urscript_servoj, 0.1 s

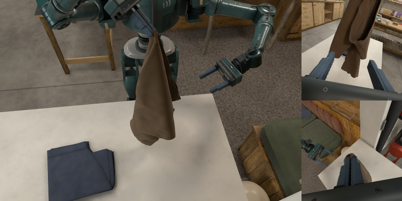R joints 118 28 -63 74 -78 83 2, 518 -59 696, 48 60 -64, 81 -59 6, 2. L joints 79 73 -82 107 -26 41 -74, 479 178 392, 29 -92 -27, -95 -30 1, 70. Torso joints 502. Base. Camera 1025 -117 1086, -57 7 -82, 12 99 0
servoj([2.0648, 0.4899, -1.1063, 1.2923, -1.3544, 1.4573, 0.0346]) # right
rq_move(251) # right
servoj([1.3738, 1.2722, -1.4309, 1.8643, -0.4523, 0.7120, -1.2868]) # left
rq_move(93) # left
set_torso([0.502])
set_base([0.000, 0.000, 0.0000])

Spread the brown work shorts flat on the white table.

servoj([2.0652, 0.4911, -1.1054, 1.2944, -1.3549, 1.4559, 0.0347]) # right
rq_move(255) # right
servoj([1.3737, 1.2729, -1.4309, 1.8651, -0.4521, 0.7117, -1.2871]) # left
set_base([0.000, 0.000, 0.0001])
